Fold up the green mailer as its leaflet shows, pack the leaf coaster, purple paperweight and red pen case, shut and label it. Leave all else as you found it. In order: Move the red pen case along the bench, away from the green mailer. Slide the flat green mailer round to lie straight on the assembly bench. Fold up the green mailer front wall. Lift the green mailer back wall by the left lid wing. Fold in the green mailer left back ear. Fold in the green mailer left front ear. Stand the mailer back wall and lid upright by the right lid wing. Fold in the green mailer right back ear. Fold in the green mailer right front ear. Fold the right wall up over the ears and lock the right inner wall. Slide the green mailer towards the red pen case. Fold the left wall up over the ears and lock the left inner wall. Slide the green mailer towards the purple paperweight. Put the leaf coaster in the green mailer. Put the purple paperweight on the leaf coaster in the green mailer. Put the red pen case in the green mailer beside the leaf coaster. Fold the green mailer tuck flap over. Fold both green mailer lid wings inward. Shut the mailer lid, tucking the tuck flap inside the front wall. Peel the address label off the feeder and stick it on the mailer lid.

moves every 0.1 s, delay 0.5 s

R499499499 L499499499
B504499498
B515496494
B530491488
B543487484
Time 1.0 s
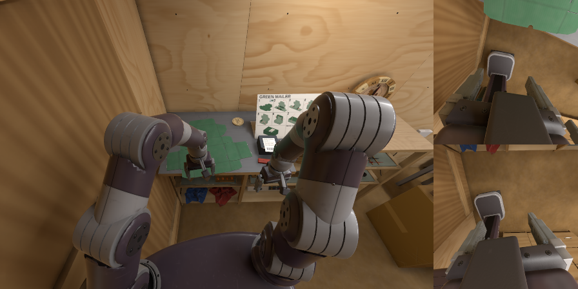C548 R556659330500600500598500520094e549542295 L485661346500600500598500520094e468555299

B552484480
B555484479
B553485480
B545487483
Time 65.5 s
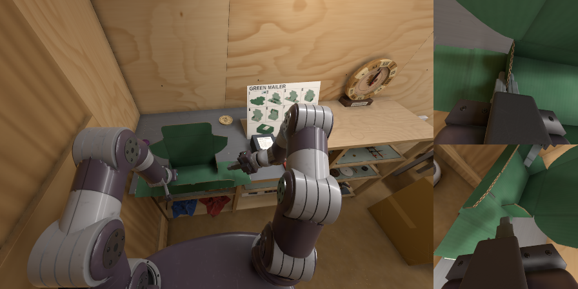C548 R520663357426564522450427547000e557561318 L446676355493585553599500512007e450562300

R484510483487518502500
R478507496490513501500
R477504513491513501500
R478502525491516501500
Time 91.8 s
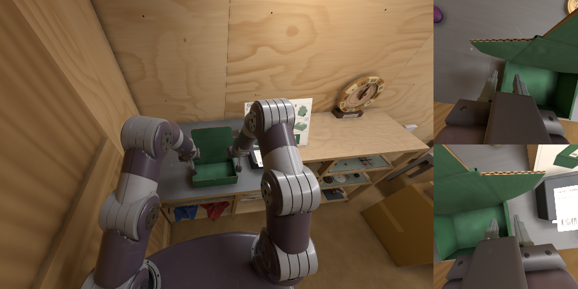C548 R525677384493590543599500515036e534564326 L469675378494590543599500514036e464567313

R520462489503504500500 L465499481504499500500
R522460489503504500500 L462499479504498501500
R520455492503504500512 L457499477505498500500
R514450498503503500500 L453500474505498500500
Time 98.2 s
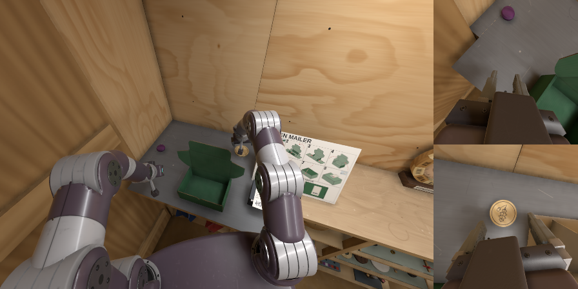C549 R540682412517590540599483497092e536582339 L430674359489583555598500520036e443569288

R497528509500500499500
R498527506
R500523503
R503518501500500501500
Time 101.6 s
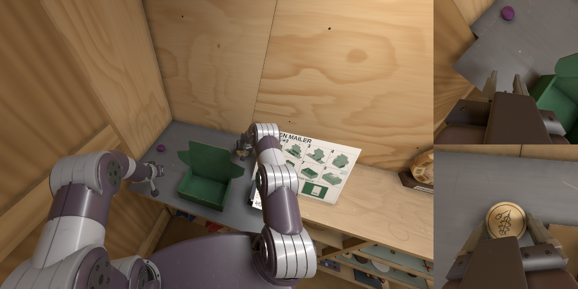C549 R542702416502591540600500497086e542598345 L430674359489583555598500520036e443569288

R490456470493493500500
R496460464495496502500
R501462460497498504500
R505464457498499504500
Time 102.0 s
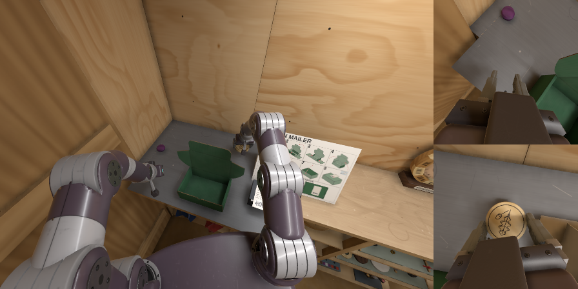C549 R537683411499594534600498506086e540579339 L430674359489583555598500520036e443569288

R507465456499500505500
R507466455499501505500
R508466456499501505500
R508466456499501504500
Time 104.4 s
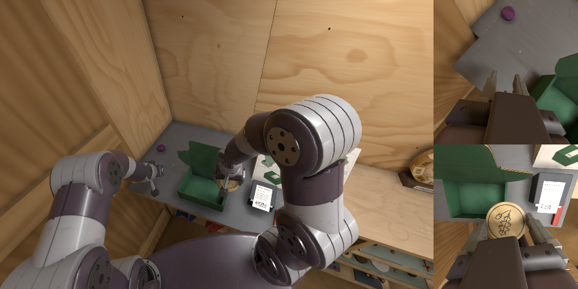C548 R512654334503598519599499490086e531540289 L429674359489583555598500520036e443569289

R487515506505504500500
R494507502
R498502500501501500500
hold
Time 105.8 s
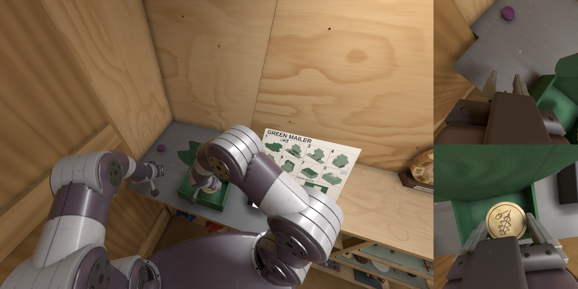C548 R495676343513591538595499468086e512563298 L430674359489583555598500520036e444569289

R504516508501500501500
R503521506501499501500
R502527503
R501530501
R500532499
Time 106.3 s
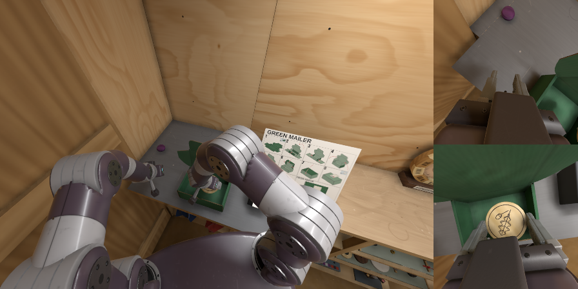C548 R495677344514592538595499468086e511564300 L430674359489583555598500520036e443569289

R500531498
R500525498
R501518499
R501511499
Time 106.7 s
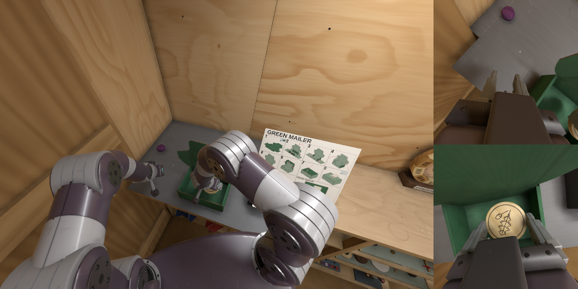C548 R496685347513591538595500469086e510571302 L430674359489583555598500520036e443569289

R501507499
R500503499
hold
hold
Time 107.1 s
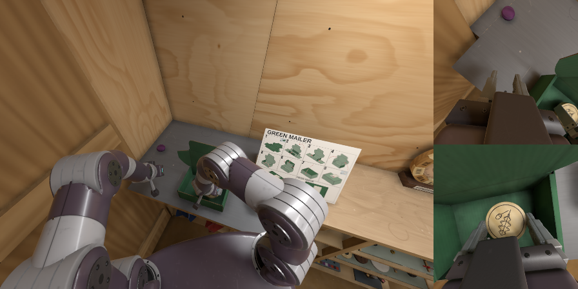C548 R496698347513591539595500469086e508582304 L430674359489583555598500520036e444569289

hold
R501499499500500500510
hold
hold
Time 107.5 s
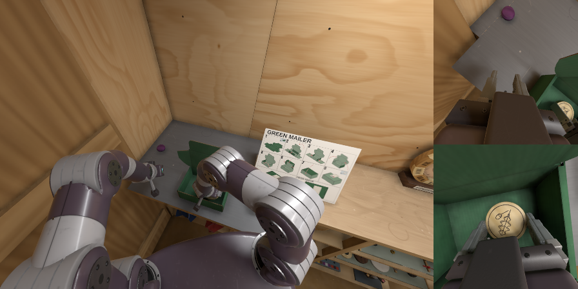C548 R496702347513591539595500469086e508586305 L430674359489583555598500520036e444569289

hold
R501494499
R501485499
R500473499
R500462498
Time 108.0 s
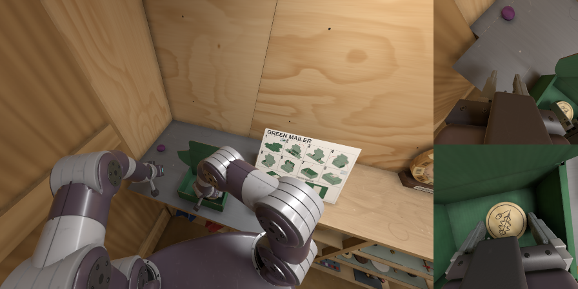C548 R496702347513591539595500469094e508586305 L430674359489583555598500520036e443569289

R500455497
R499452494
R498458492
R498470491
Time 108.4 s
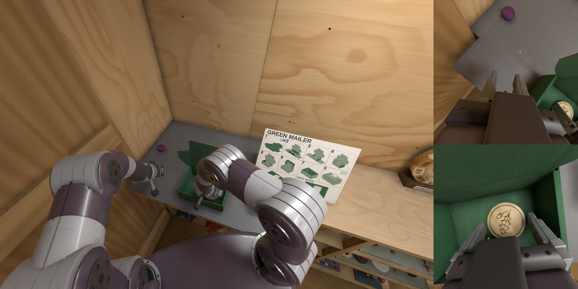C548 R496698347513591539595500469094e508583304 L430674359489583555598500520036e444569289

R499482493
hold
Re496496503 Le500500499
hold
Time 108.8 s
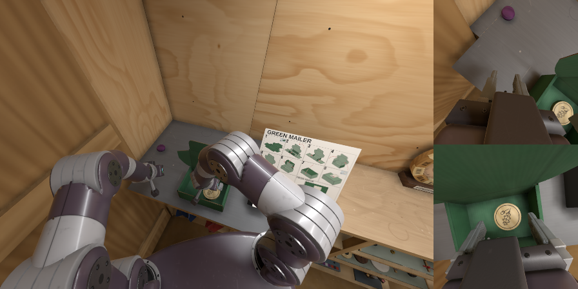C548 R495680345512591539595501469094e512568300 L430674359489583555598500519036e443569289

hold
hold
B499503497
B497510487
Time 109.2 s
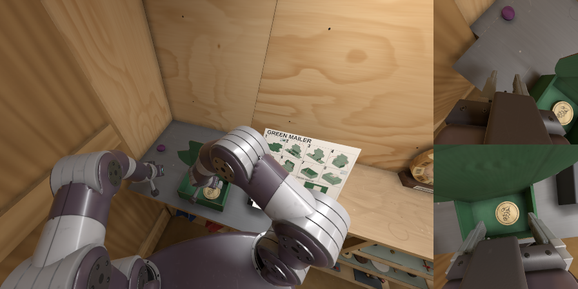C548 R495674343512591539595500469094e513562297 L430674359489583555598500520036e443570289

B495520472
B493531457
B491541444
B490548435
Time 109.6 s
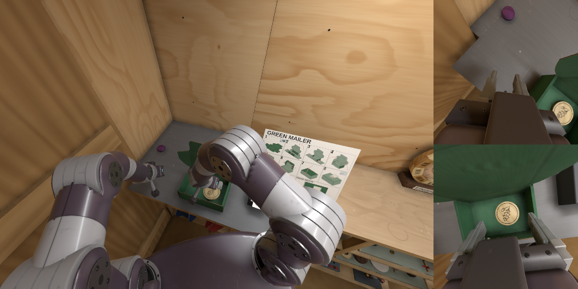C548 R495675343513591539595500469094e513562297 L430675359489583555598500520036e444570289

B490552428
B489555424
B489554425
B489552428
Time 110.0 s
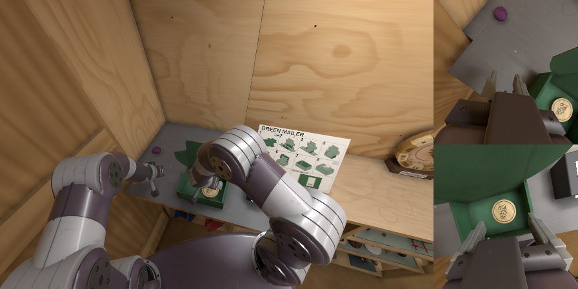C549 R494675343512591539595500469094e511562297 L429675359489583555598500520036e442570288

B491546436
B492540445
B493530458
B495520472
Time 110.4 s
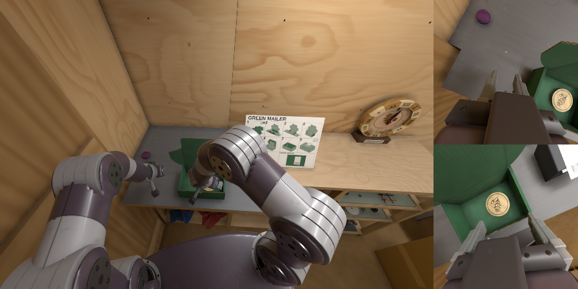C548 R495675344512591539595500469094e514562299 L430675359489583555598500520036e445570289

B498509487
hold
hold
hold
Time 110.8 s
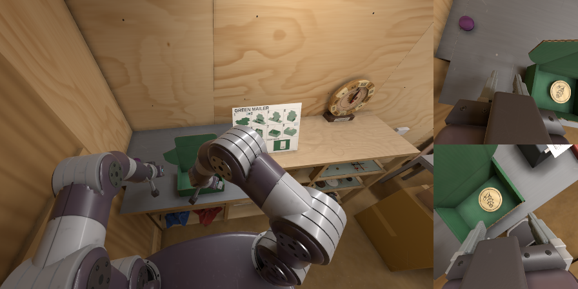C548 R495675344513591539595500469094e514562298 L430675360490583555598499520036e445570289

hold
hold
hold
hold
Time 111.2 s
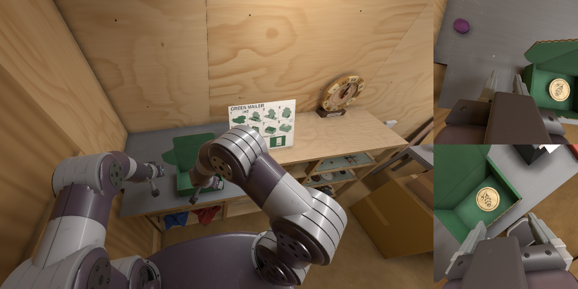C548 R495675344513591539595500469094e513562297 L430675359489583555598500519036e444570289

hold
R516500502497497500496 L487500498498496500508
R532500504493495499493 L471502497496493499520
R546501507490493499493 L459504501495491499500
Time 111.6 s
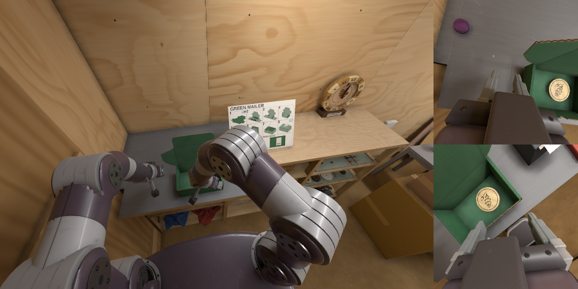C548 R495675343513591539595500469094e513562297 L430675359489583555598500520036e444570289

R551502508488491499493 L455506506494490499507
R546502507489492500493 L461506511495492499500
R537501506492494500500 L469505514496495499500
R531500505494495500500 L475505514496496499500
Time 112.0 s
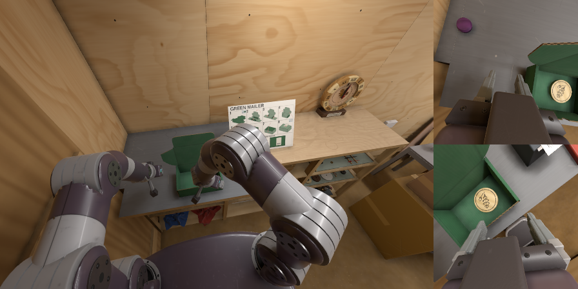C548 R499675344512592536596499471087e514561298 L426675359488584553597500523056e443570289

R531500504493495500493 L476505514497496499507
R536500505493495501500 L474506518498493500500
R542501507493494502500 L470508525500491500500
R547501510495492502493e519500511 L468508529502488501507e476499546
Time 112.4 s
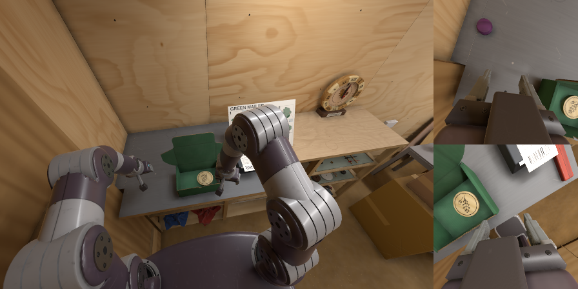C549 R519676348508597522599495484076e526556309 L409678363484588544594500535063e434574295

R553500512498490502500e540504509 L465508530505484503500
R557500514501490503494 L466508529507481504500
R557505517503490502500 L474506522507484504500
R554510518503490501500 L485500513505490504500
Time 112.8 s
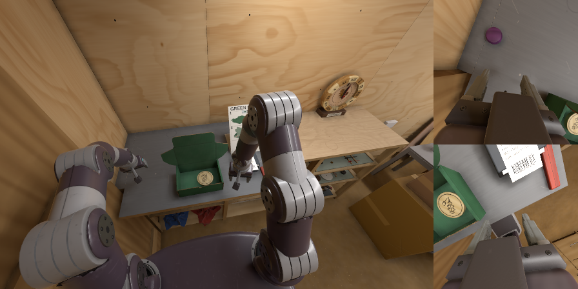C548 R532676350506599513599496491069e532554317 L399681370482590540591500542070e430579301

R549515519503490500500
R539517518502491499500 L499499501
R526515515501494499500
R515509509500496499500
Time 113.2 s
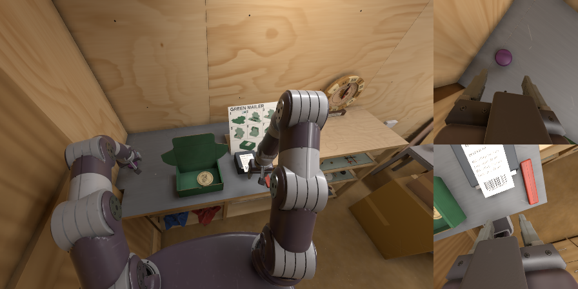C549 R556679356499599512600500505056e553557322 L384686382469586539578500562077e423588313

R506503504
hold
hold
hold
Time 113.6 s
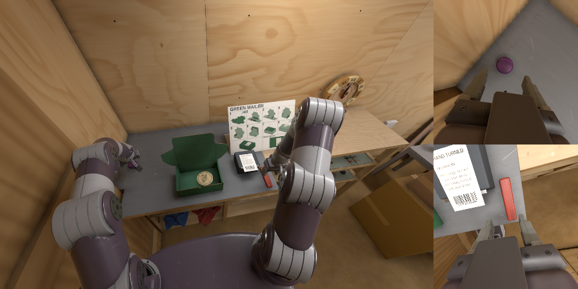C549 R570684363497599514599501516056e562564326 L382685384465585540576500565077e423590313

L500499499
hold
hold
R499499499
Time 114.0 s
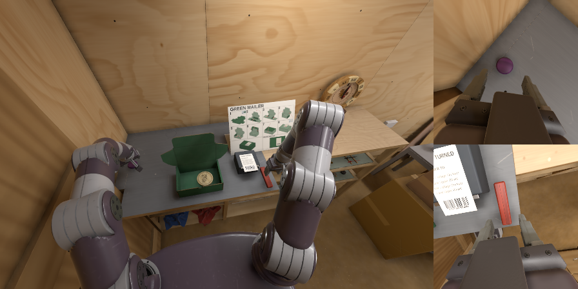C549 R573686365497599513598500519056e565567328 L382685384465585540576500565077e423590313

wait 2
R500499499
L500500499
L497508504
L492517509
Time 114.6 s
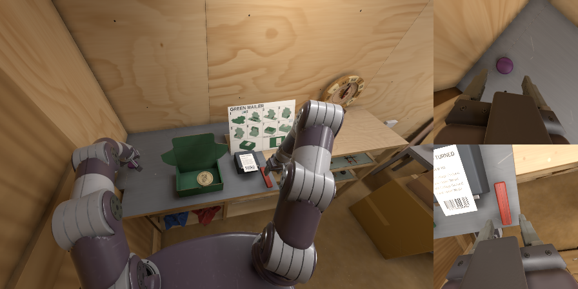C549 R573686365497599513598500519056e565567328 L382685384465585540576500565077e423590313

L489525513
L488530514
L490529510
L494525506
L498518502
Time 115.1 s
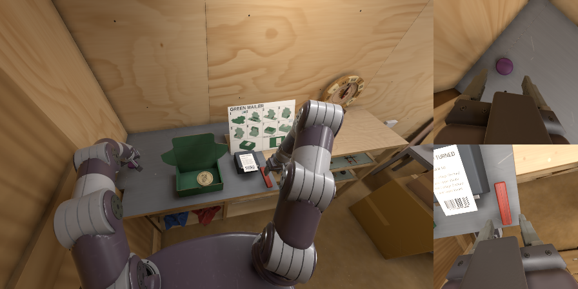C548 R573686366497599513598500519056e565567328 L381689386466585540576500565077e422594315

L500511500
L500505499
hold
hold
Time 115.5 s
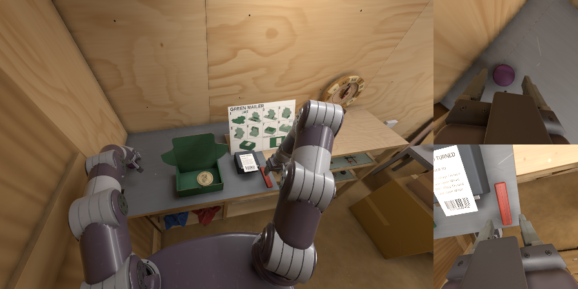C549 R573686365497599513598500519056e565567327 L377701390466585540576500565077e419608318

L500498499500499500493
hold
L500499499501500500493
hold
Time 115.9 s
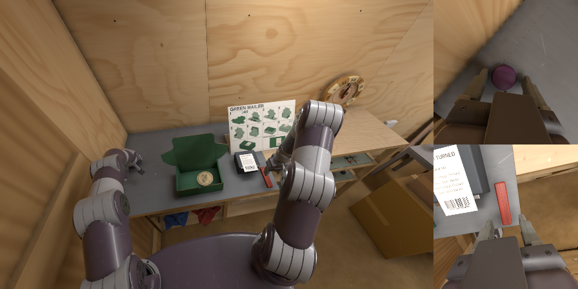C549 R573686365497599513598500519056e565567328 L377704391465585540576500565077e419611319

L500499499500500500493
hold
L501499499500500500493
hold
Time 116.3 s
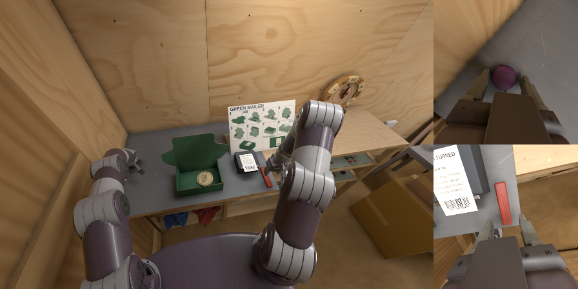C549 R573686365497599513598500519056e565567328 L377704391465585540576500565063e419611318

hold
hold
L500499498500500500493
L500498498500500500504
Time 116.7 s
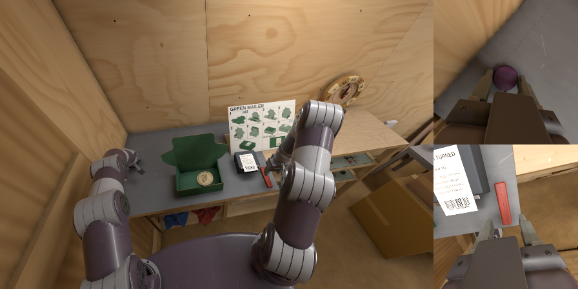C549 R573686365497599513598500519056e565567328 L377704391465585540576500565055e419612319

L501487498
L502474497
L509465491498502499500
L517462482496503498500
L528464471493505497500
L536468462491506496500
L541472458492507495500
